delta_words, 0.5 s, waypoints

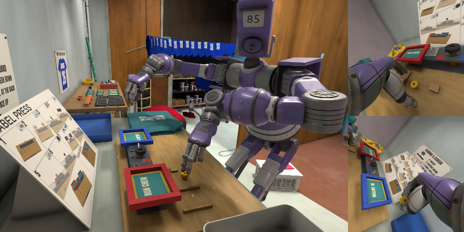R -177 189 855, -30 94 -17, -41 -29 -87, 17, tips 15 28 124, 23 61 125, 7 60 125, -10 43 56. L 63 317 552, -17 98 -10, 36 15 92, 79, tips 16 1 124, 23 -91 126, 6 -95 125, -10 -40 66. Base. Camera 390, 1 29 96, 100 -3 0

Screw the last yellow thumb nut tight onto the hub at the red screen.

R right 0 tipaway 0 close 15t501521493i499492497m499489495r500499501 L left 17 down 29 near 5 tipaway 6 tipright 10 close 38t499479500i500515500m500521500r500500501 B500500500
